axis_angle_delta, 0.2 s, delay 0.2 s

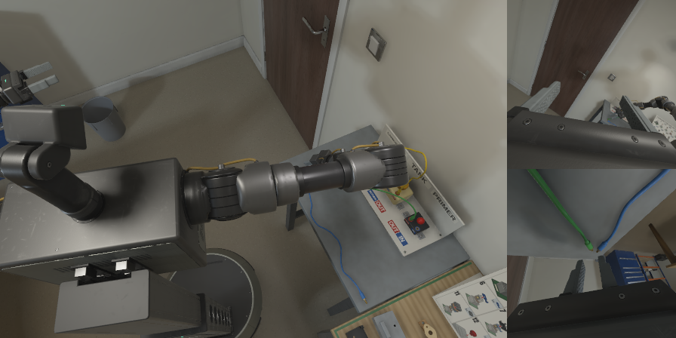R 341 -532 55, 42 49 -76, -76 65 0, 26. L 535 207 518, 46 -88 -8, -83 -46 31, 110. Base. Camera -223 -325 1186, 46 -1 -89, -14 -99 -7

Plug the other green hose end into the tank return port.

right position: 0.2 0.1 -1.2; rotation: -0.01 0.00 1.00 3.2; gripper: 2.3
left position: 0.0 0.0 0.0
base: 0.0 0.0 0.0
